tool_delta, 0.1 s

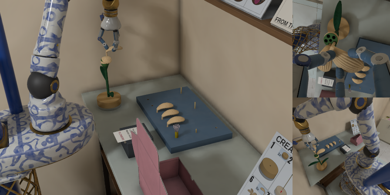R -189 650 1649, -7 100 -1, 100 7 3, 31, tips 0 -21 145, 22 10 145, -23 10 146. Base. Camera 958, -2 49 87, 100 4 0

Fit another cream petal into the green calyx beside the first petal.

R501501509500500500485t500500500i494499498m507499498 B500500500
